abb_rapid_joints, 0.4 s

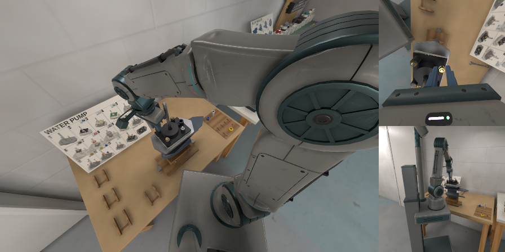R joints -26 6 38 113 -11 63 -90, 267 341 313, 10 -4 -99, 36 93 0, 19. Torso joints 463. Base. Head 9 55. Camera -5 161 739, 57 9 -82, 15 -99 0
MoveAbsJ [-26.3,6.0,38.2,113.0,-10.9,62.5,-89.7], vmax, fine, tool0;
g_MoveTo 19.4;
Set_torso [463.5];
Set_base [0.0,0.0,0.0];
Set_head [8.7,54.9];

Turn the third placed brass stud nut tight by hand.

MoveAbsJ [-28.0,7.1,36.7,111.8,-11.1,64.5,-72.3], vmax, fine, tool0;
g_MoveTo 12.1;
